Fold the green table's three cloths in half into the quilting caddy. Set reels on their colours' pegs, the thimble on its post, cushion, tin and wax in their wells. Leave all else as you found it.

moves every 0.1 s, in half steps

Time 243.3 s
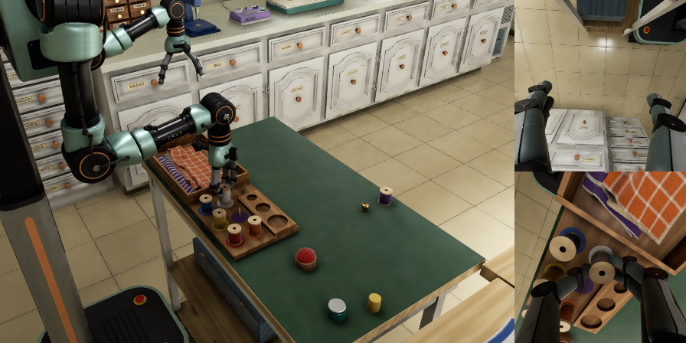C533 R473687516500600500539500592023t500480646i512519647m488522647e406633474 L429663654500600500416500446126t500575645i512426647m488426646e365623611

R500508498
R498508498
R498508498
R500506498
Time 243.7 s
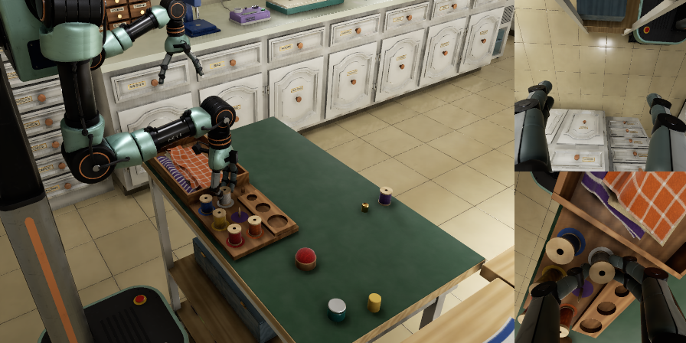C533 R473689515500600500539500592023t500480646i512519647m488522647e406633473 L429663654500600500416500446126t500575645i512426647m488426646e365623611

hold
hold
Rt500511497
Rt500505499i500496499m500495499
Rt500499500i500501500m500501500
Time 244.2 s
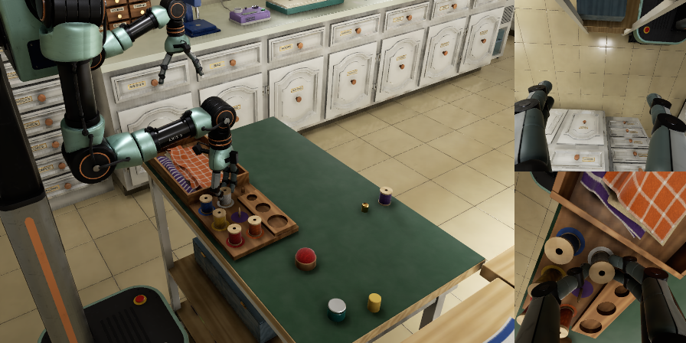C533 R474689515500600500539500592024t500479646i512519647m488522647e406633473 L429663654500600500416500446126t500575645i512426647m488426646e365623611

Rt500499500i500502500m500502500
Rt500498500i500503500m500503500
Rt500497500i500504500m500504500
Rt500491500i500508500m500508500
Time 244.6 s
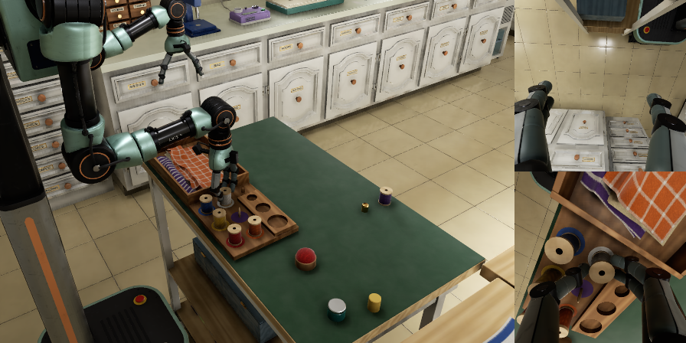C533 R474689515500600500539500592030t500477646i512522647m488525647e406633473 L429663654500600500416500446126t500575645i512426647m488426646e365623611

Rm500505500
Rt500495499m500502499
hold
hold
R498492498
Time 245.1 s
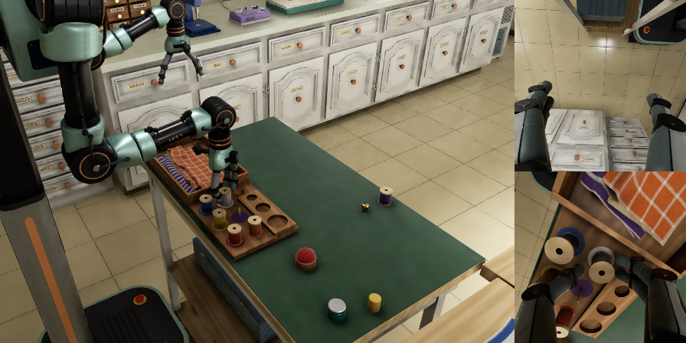C533 R474689515500600500539500592042t500470645i512529647m488529646e406633473 L429663654500600500416500446126t500575645i512426647m488426646e365623611

R498482498
R498474498
R498468498
R500468500
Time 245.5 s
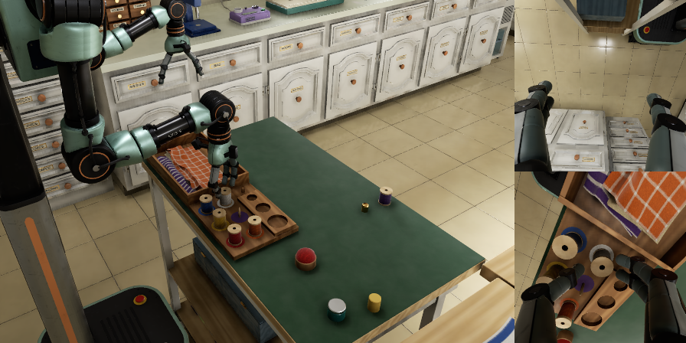C533 R473684515500600500539500592042t500470645i512529647m488529646e406633474 L429663654500600500416500446126t500575645i512426647m488426646e365623611

R500472500
R498480498
hold
hold
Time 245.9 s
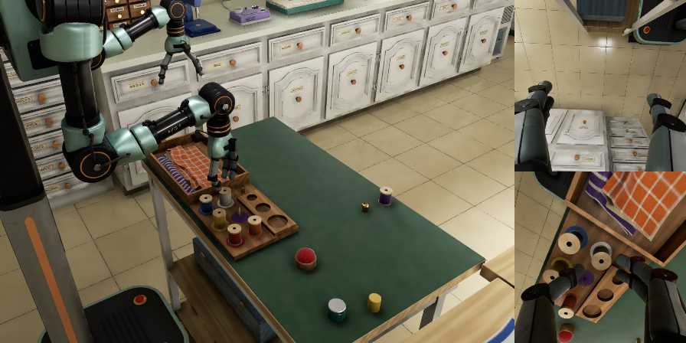C533 R473680515500600500539500592042t500470645i512529647m488529646e406633474 L429663654500600500416500446126t500575645i512426647m488426646e365623611

hold
hold
R514490500500498500500t500495500i500505500m500505500
R529480503500494498500t500494500i500506500m500506500
R537474504500492496500
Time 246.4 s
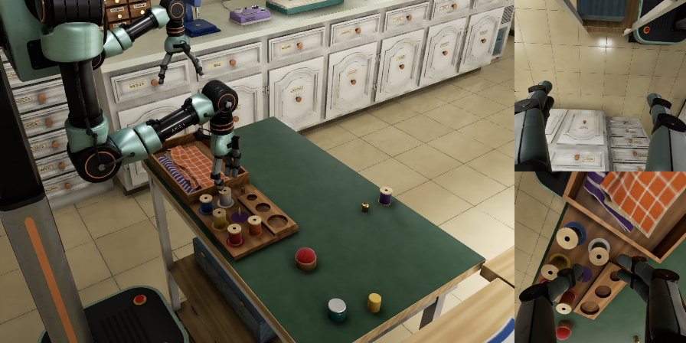C533 R476678516501600500537500593049t500466645i512532647m488532646e409633474 L429663654500600500416500446126t500575645i512426647m488426646e365623611

R539472504499492494500
R545470503499492494500
R549470502499492494500
R553468504499490494500
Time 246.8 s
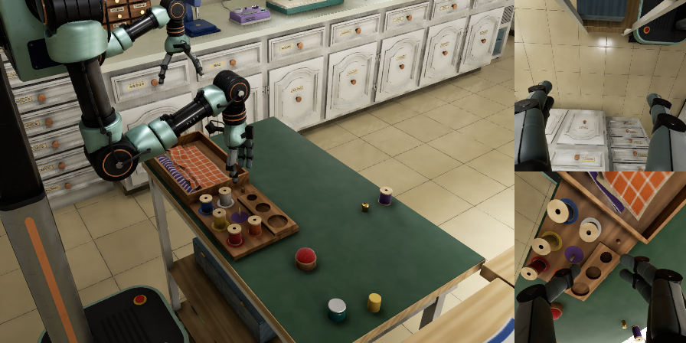C533 R486672517505600499531499595054t500464645i512535647m488535646e419633475 L429663654500600500416500446126t500575645i512426647m488426646e365623611

R555470504499490494500
R559470503501488492500
R563470501501488492500
R564468501499488492500
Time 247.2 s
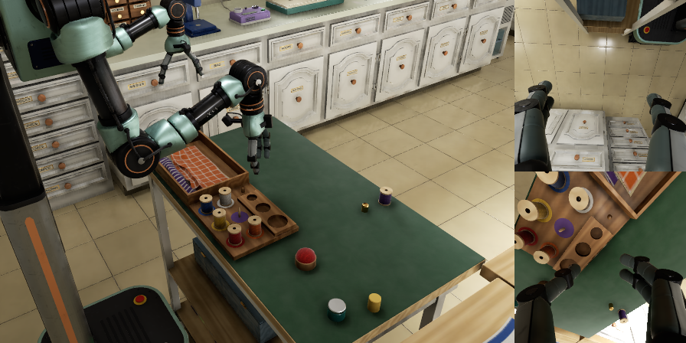C533 R500666518510599500522498597054t500464645i512535647m488535646e431632475 L429663654500600500416500446126t500575645i512426647m488426646e365623611

R569466502499488492500
R571468502499488492500
R572468500501488492500
R574470499501488492500
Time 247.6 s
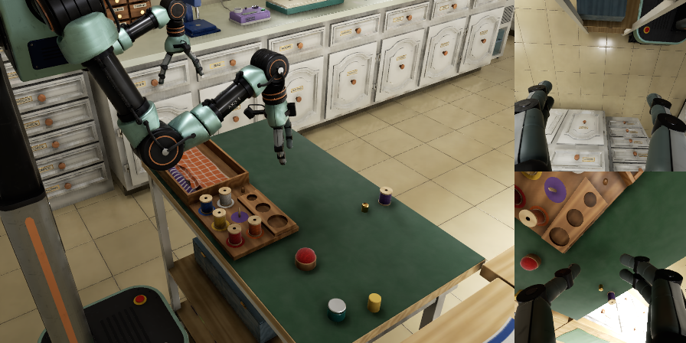C533 R516659518516599501513497599054t500464645i512535647m488535646e444628476 L429663654500600500416500446126t500575645i512426647m488426646e365623611

R576470499499486492500
R576474499499486492500
R574476499501488492500
R576480499501488490500
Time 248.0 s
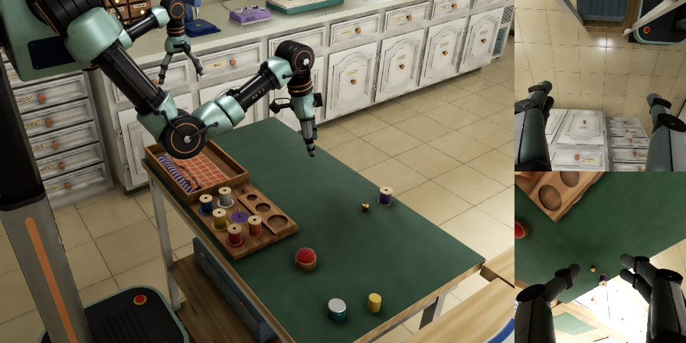C533 R533654518521598502503497600054t500464645i512535647m488535646e457622478 L429663654500600500416500446126t500575645i512426647m488426646e365624610

R574484499499488490500
R572488500499488492500
R574490499499486492500
R570492498501488492500
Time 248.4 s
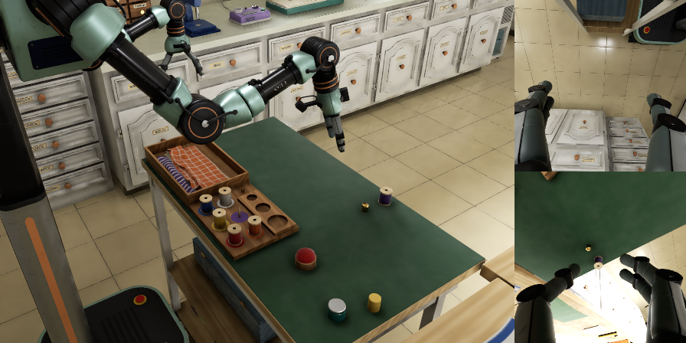C533 R550651518526597504493498600054t500464645i512535647m488535646e467614481 L429663654500600500416500446126t500575645i512426647m488426646e365624610

R568492500501488490500
R566492498499488490500
R562494499499490492500
R560494499501490492500
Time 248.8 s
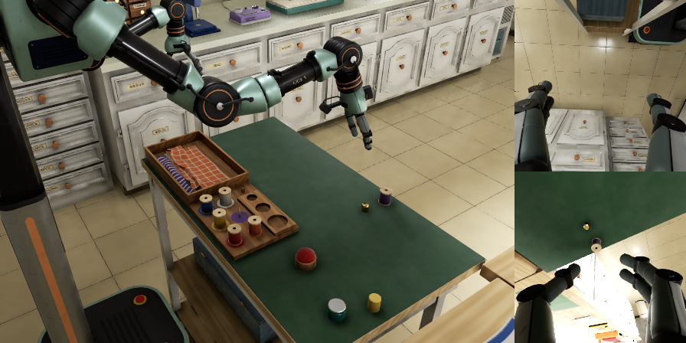C533 R566650518531595506484499599054t500464645i512535647m488535646e475606484 L429663654500600500416500446126t500575645i512426647m488426646e365624610

R556494497501490494500
R554494498499492494500
R548496498499492494500
R542496499499492494500
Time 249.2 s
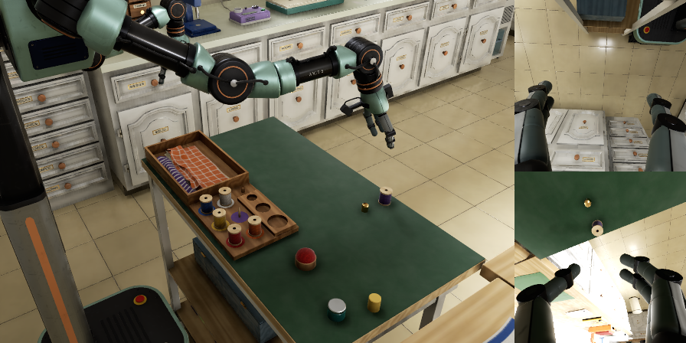C533 R578650518534594508478500597054t500464645i512535647m488535646e482594488 L429663654500600500416500446126t500575645i512426647m488426646e365624610

R534496498499494494500
R516496500
R502496500
hold
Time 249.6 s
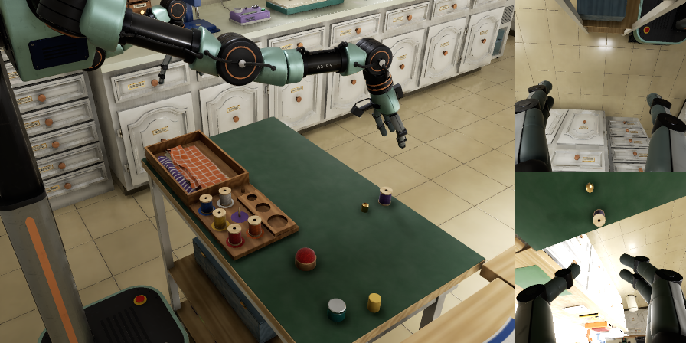C533 R584650518536593509475501597054t500464645i512535647m488535646e486586491 L429663654500600500416500446126t500575645i512426647m488426646e364624611

hold
hold
hold
R494496499
R492496499
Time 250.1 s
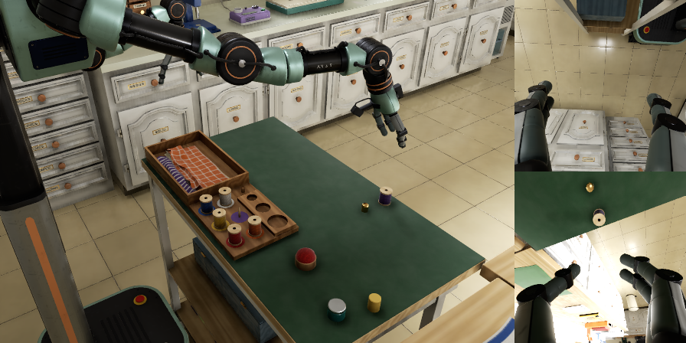C533 R584650518536593509475501597054t500464645i512535647m488535646e486587491 L429663654500600500416500446126t500575645i512426647m488426646e364624611

R492496497
hold
hold
hold
R496498500 L498500500
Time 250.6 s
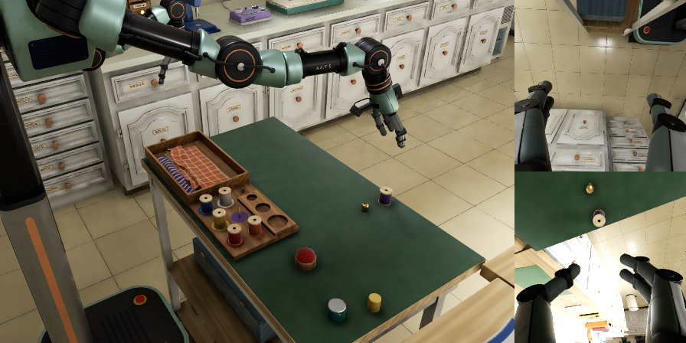C533 R583650518536593509475501597054t500464645i512535647m488535646e485588490 L429663654500600500416500446126t500575645i512426647m488426646e364624611

R496506498e502502504 L498508498e504508502
R496518498e502516502 L498520498e504522502
R496532498e502530502 L498532498e504534502
R496540498e502534504 L498540500e504540502
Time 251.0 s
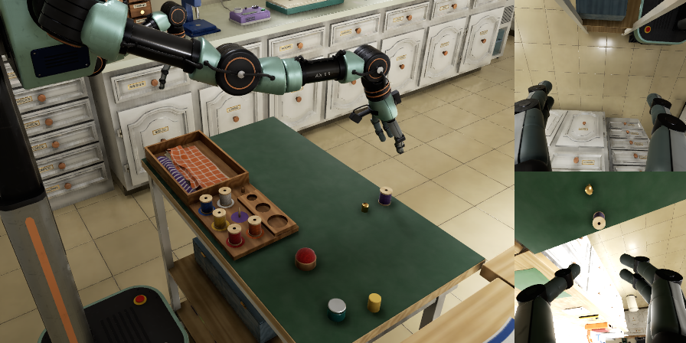C533 R583656518536593509475501597054t500464645i512535647m488535646e486592490 L429669654500600500416500446126t500575645i512426647m488426646e364628610

R496550498e502534504 L498550500e504542500
R496546498e502532504 L498548498e504542500
R496538498e502532504 L498540498e504540500
R496536498e502532504 L498538498e504538502
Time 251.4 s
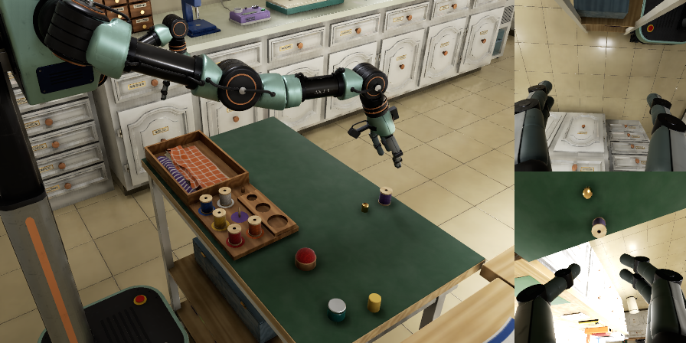C533 R583666518536593509475501597054t500464645i512535647m488535646e486601490 L429679654500600500416500446126t500575645i512426647m488426646e364637610

R494538499e502534504 L498540498e504540502
R496534498e502534502 L500536500e504538502
R496536498e502534502 L500536500e504538502
R496538498e502534504 L498538500e504540502
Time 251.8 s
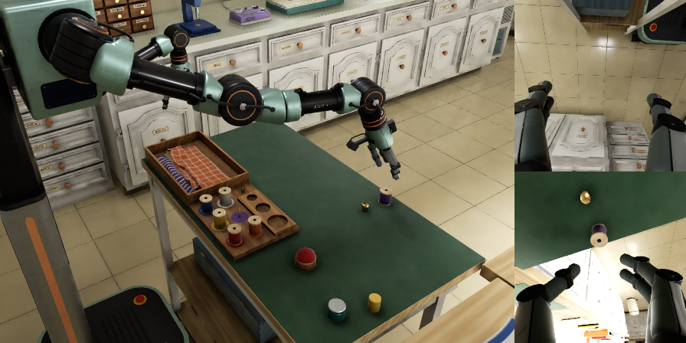C533 R583675518536593509475501597054t500464645i512535647m488535646e486610490 L429688654500600500416500446126t500575645i512426647m488426646e364646610

R496538498e502534504 L498538498e504540502
R496536498e502534502 L498538498e504540502
R496536498e502536502 L498538498e504540502
R496538498e502534502 L498540500e504540502
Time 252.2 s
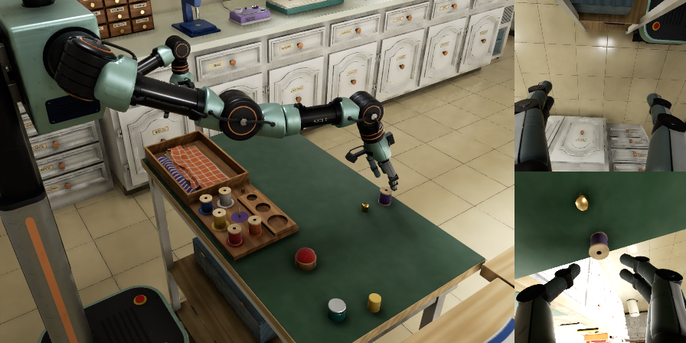C533 R583684518536593509475501597054t500464645i512535647m488535646e486619491 L429697654500600500416500446126t500575645i512426647m488426646e364655610

R496538498e502534502 L498538500e504538502
R496536498e502534502 L498536498e504538502
R496532498e502534502 L498534498e504538502
R496526498e502536500 L498528498e504536504
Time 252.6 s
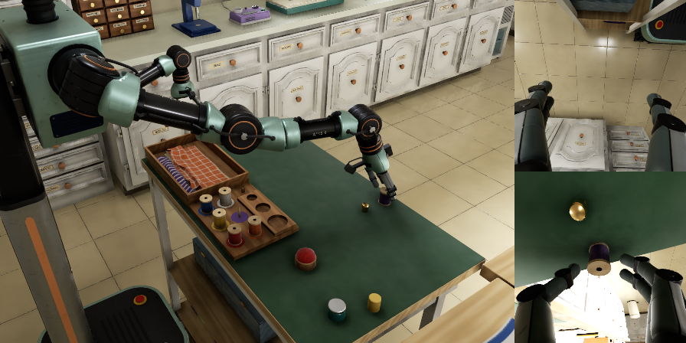C533 R583692518536593509475501597054t500464645i512535647m488535646e486628491 L429706654500600500416500446126t500575645i512426647m488426646e364664610

R496516498e502528500 L498516500e505528505
L498506500
hold
hold
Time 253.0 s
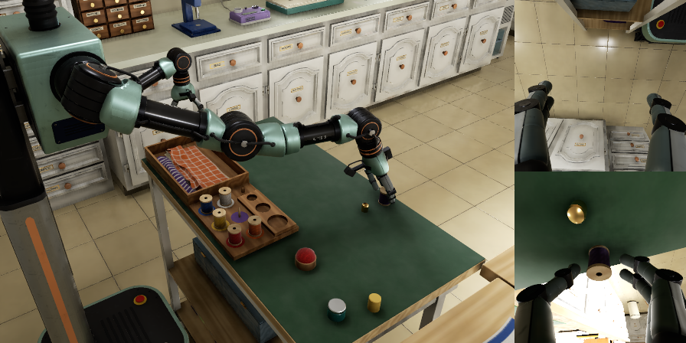C533 R583694518536593509475501597054t500464645i512535647m488535646e485632490 L429707654500600500416500446126t500575645i512426647m488426646e365668611

L498500498
hold
R496500498t500505500i500495500m500495500
R496500496
R495500493t500505500i500495500
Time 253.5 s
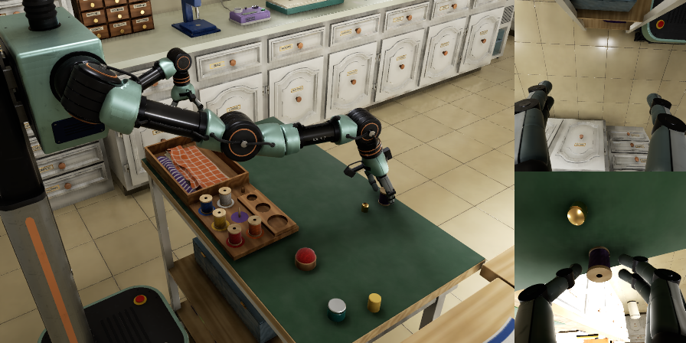C533 R583694518536593509475501597048t500467645i512532647m488532646e485632490 L429707654500600500416500446126t500575645i512426647m488426646e365668611

Rt500505500i500494500m500495500
Rt500505500i500494500m500495500
Rt500505500i500494500
Rt500505500i500494500m500496500
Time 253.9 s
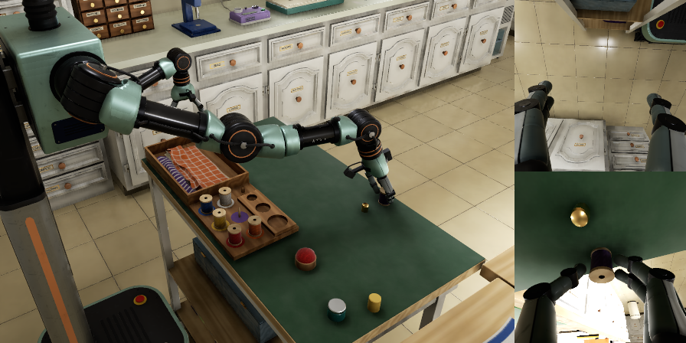C533 R583694517536593509475501597036t500473645i512525647m488527646e485633490 L429707654500600500416500446126t500575645i512426647m488426646e365668611

Rt500505500i500494500m500496500
Rt500505500i500494500m500496500
R496498498t500505500i500494499m500496500
Rt500499500i500494499m500496500
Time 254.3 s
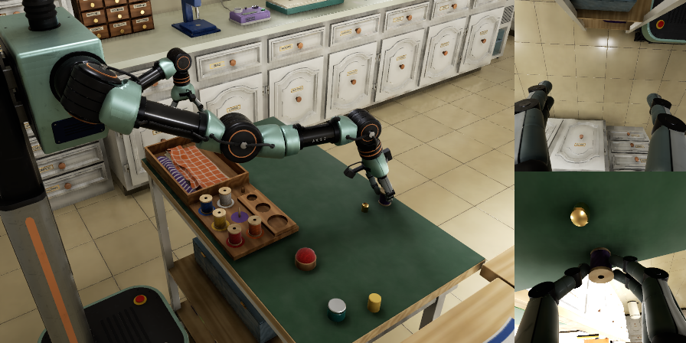C533 R583694518536593509475501597027t500477646i512520647m488523647e485633490 L429707654500600500416500446126t500575645i512426647m488426646e365668611

Rt500503499i500497499m500498500
Rt500508497i500496498m500495498
Rt500513496i500494498m500493498
Rt500511496
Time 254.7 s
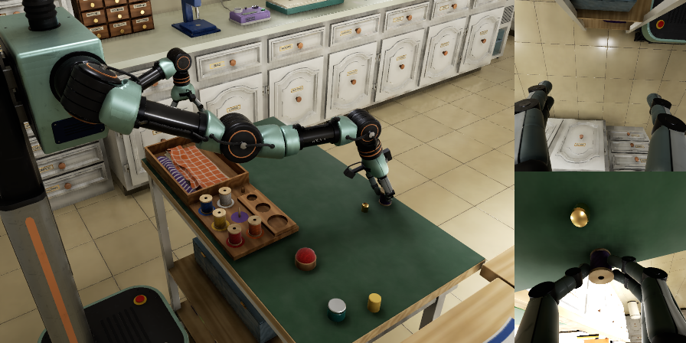C533 R583694517536593509475501597024t500479645i512517646m488522646e485633490 L429707654500600500416500446126t500575645i512426647m488426646e365668610

R496496498t500510497i500493498m500492498 L498496500
R496486498e502484504 L498488500e504488502
R498472498m500491497e502466504 L498472498e504474502
R498456498e502456504 L498458498e504462502
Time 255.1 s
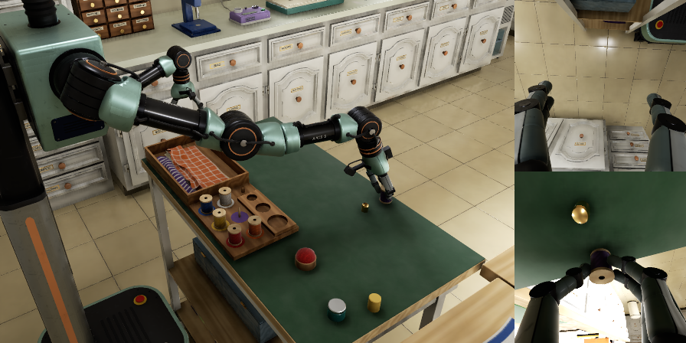C533 R583692518536593509475501597023t500479645i512517646m488522646e485630490 L429704654500600500416500446126t500575645i512426647m488426646e365665611

R496446498e502456502 L498448498e504456504
R494446499e502456502 L498448500e504456504
R494454499e502454502 L498456500e504458502
R496458498e502452504 L498458500e504458502
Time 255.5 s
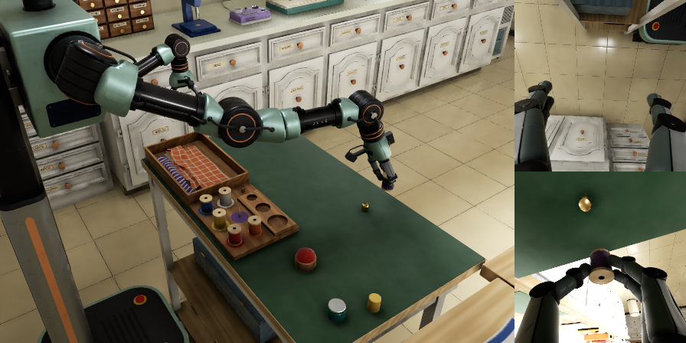C533 R583681517536593509475501597023t500479645i512517646m488522646e485621489 L429693654500600500416500446126t500575645i512426647m488426646e365656611

R498458498e502452504 L500458498e504458500
R498462498e502450504 L498462498e504458500
R496474498e503454506 L498476498e502464498
Re503474506
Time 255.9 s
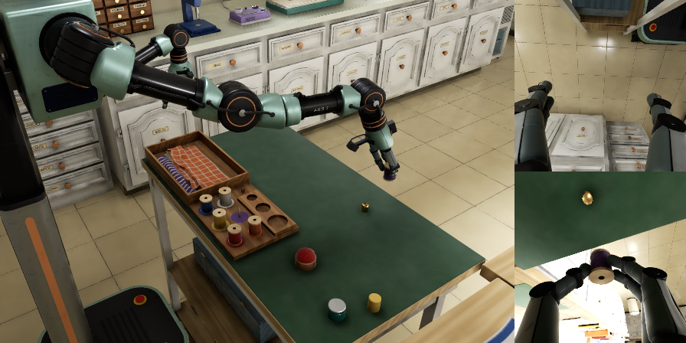C533 R583674517536593509475501597023t500479645i512517646m488522646e485612489 L429686654500600500416500446126t500575645i512426647m488426646e365647611

hold
hold
hold
hold
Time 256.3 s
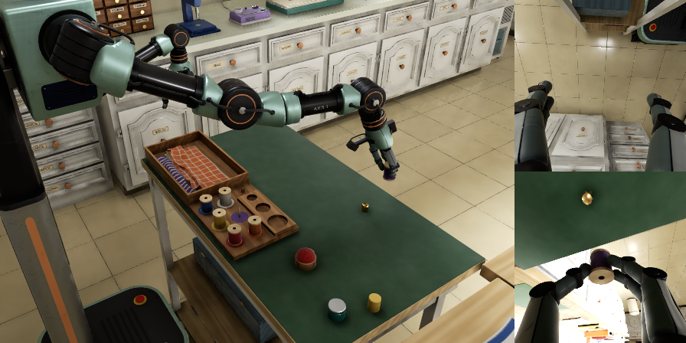C533 R583674518536593509475501597023t500479645i512517646m488522646e485612490 L429686654500600500416500446126t500575645i512426647m488426646e365647610

R481496496500498500500
R467496494
R459498491502496500500
R455496491502496500500
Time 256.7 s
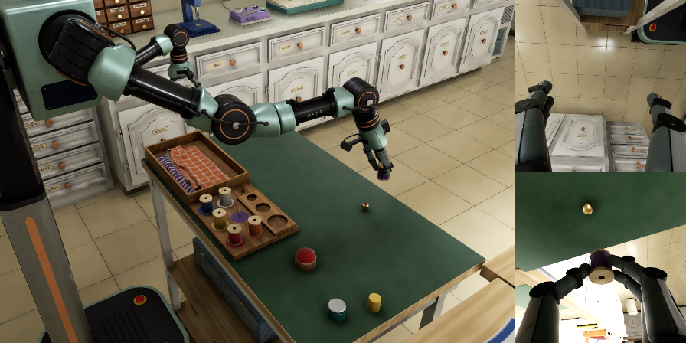C533 R578673517536593510473500596023t500479645i512517646m488522646e481621485 L429686654500600500416500446126t500575645i512426647m488426646e365647610

R450498490500496500500
R446498490500496500500
R443498491500494500500
R441496491500494502500
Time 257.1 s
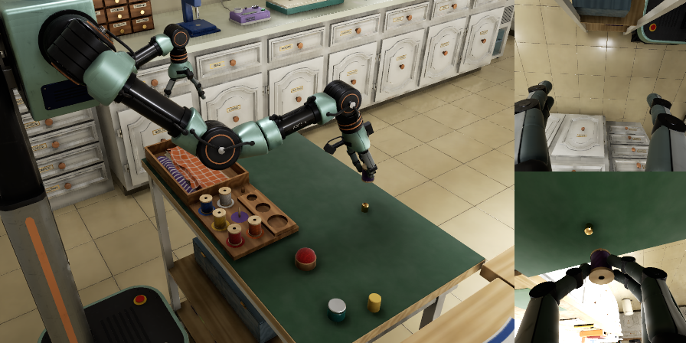C533 R566673515536593511470500595023t500479645i512517646m488522646e473632478 L429686654500600500416500446126t500575645i512426647m488426646e365647610

R438498489500494502500
R436498487500494500500
R432498488500494500500
R432498488500494502500
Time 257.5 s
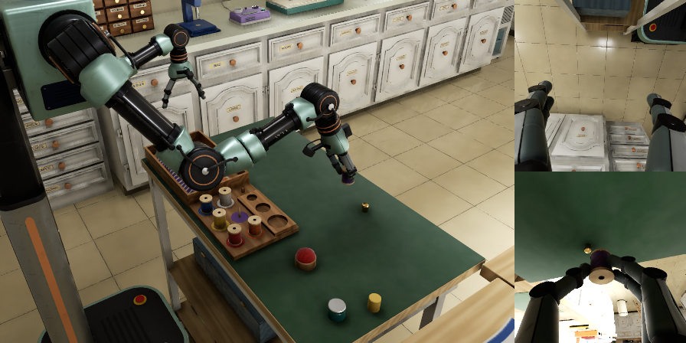C533 R552673513536593513466500594023t500479645i512517646m488522646e464640469 L429686654500600500416500446126t500575645i512426647m488426646e365647610

R430498488500494502500
R428498490500494500500
R428500490500494500500
R428500490500494502500
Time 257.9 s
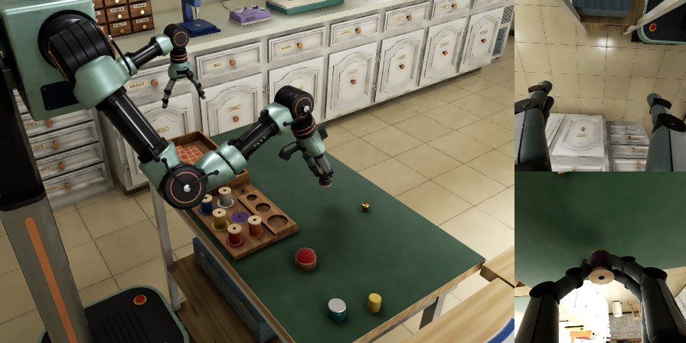C533 R537673511535593514462501592023t500479645i512517646m488522646e455645460 L429686654500600500416500446126t500575645i512426647m488426646e365647610

R424500491500494502500i500494499m500491497
R427500492500494500500
R427500492500494500500
R427500492500494500500
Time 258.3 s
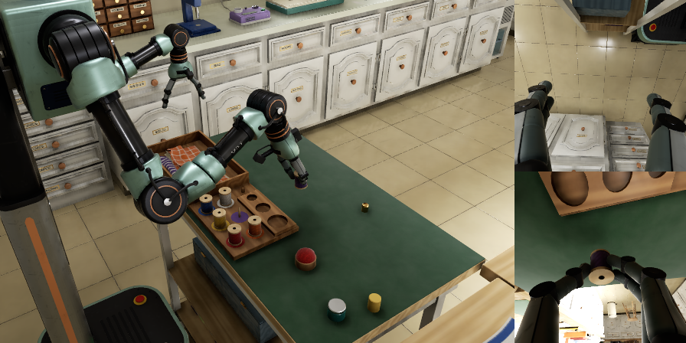C533 R521673509534593516457501590023t500479645i512517647m488522646e445647451 L429686654500600500416500446126t500575645i512426647m488426646e365647610

R429500492500492502500
R432502490500494502500
R436502487500494500500
R436502487502494500500
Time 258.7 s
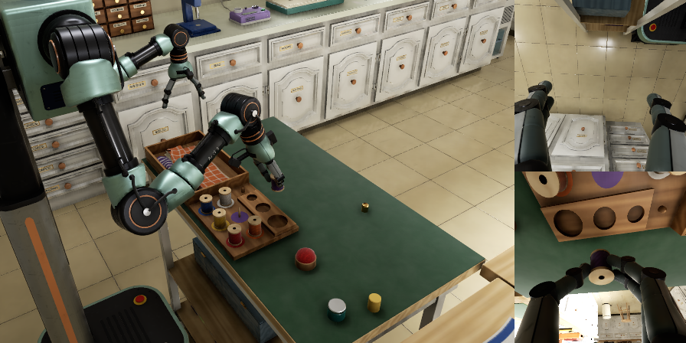C533 R506674507533593517453501588023t500479645i512517647m488522646e435647443 L429686654500600500416500446126t500575645i512426647m488426646e365647610

R440502485502494502500
R444502482500494502500
R448506482500494500500
R454508483500496500500
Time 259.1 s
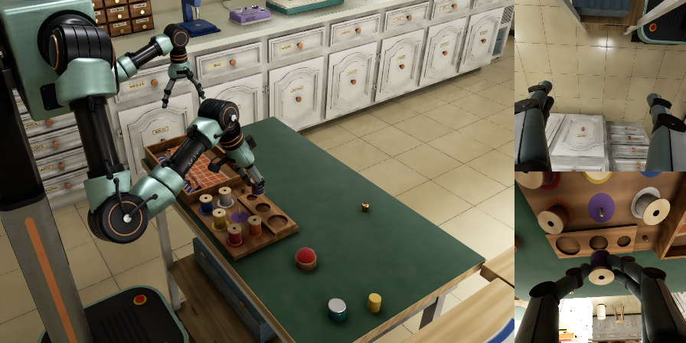C533 R494675504532593519449500586023t500479645i512517647m488522646e428644433 L429686654500600500416500446126t500575645i512426647m488426646e365647610

R458510483500496500500
R458512483500496500500
R462512482500496502500
R470508485
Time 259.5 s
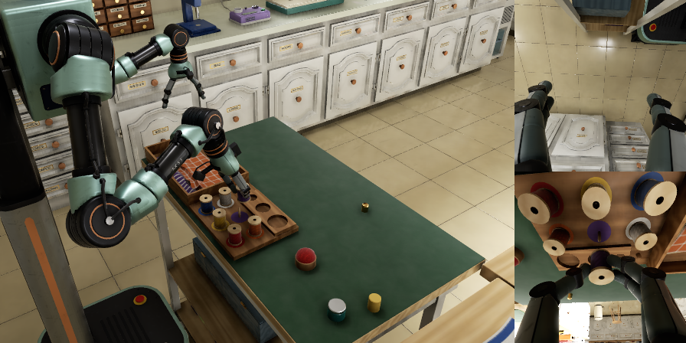C533 R485678501532593520447500585023t500479645i512517647m488522646e423639424 L429686654500600500416500446126t500575645i512426647m488426646e365647610

R483504490500498500500
R494500497
hold
hold
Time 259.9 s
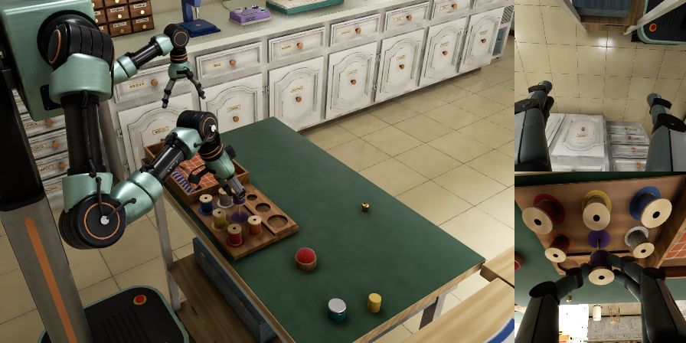C533 R483678500531593520446500584023t500479645i512517647m488522646e422637422 L429686654500600500416500446126t500575645i512426647m488426646e365647610

hold
hold
R500500498
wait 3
R500500498500500502500
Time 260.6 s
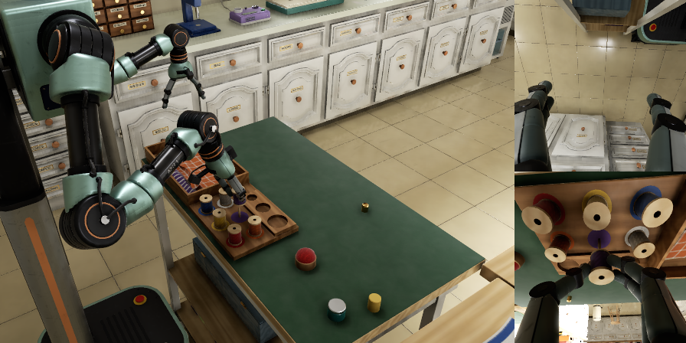C533 R483679499531593520446500584023t500479645i512517647m488522646e422637422 L429686654500600500416500446126t500575645i512426647m488426646e365647610

R500504496499500506500
R500506496497500508500
R500506496497500508500
R498506498499500506500
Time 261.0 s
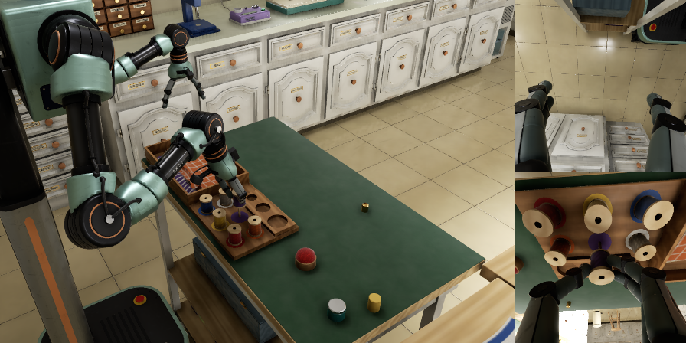C533 R483680499526595519446498584023t500479645i512517647m488522646e424637422 L429686654500600500416500446126t500575645i512426647m488426646e365647610

R498508498
R498508498
R498508498
R498510500
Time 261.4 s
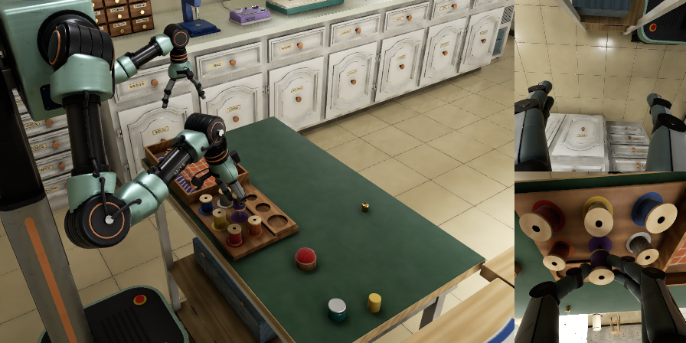C533 R483682499525595519446497584023t500479645i512517647m488522646e423638423 L429686654500600500416500446126t500575645i512426647m488426646e365647610

R498510500
R498510498
R498510498
R498508498
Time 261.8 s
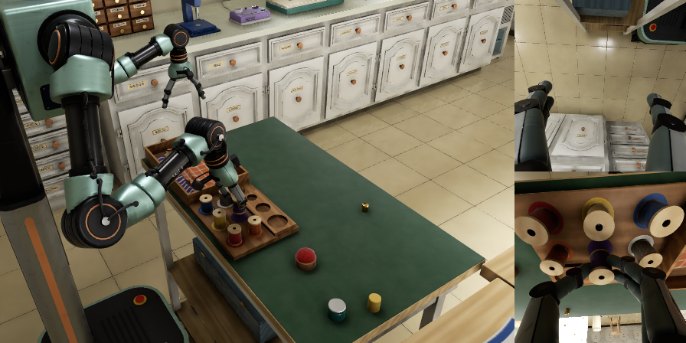C533 R483685499525595519446498584023t500479645i512517647m488522646e421640425 L429686654500600500416500446126t500575645i512426647m488426646e365647610

R498508500
R500510500
R500510500
R498508498
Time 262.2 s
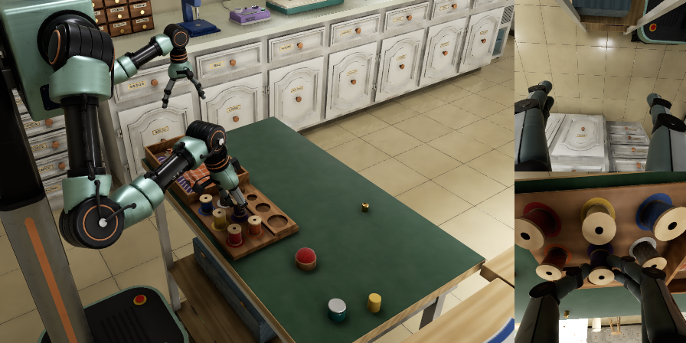C533 R483687499525595519446497584023t500479645i512517647m488522646e419641426 L429686654500600500416500446126t500575645i512426647m488426646e365647610

R498508498
R498510498
R498510500
R498506500
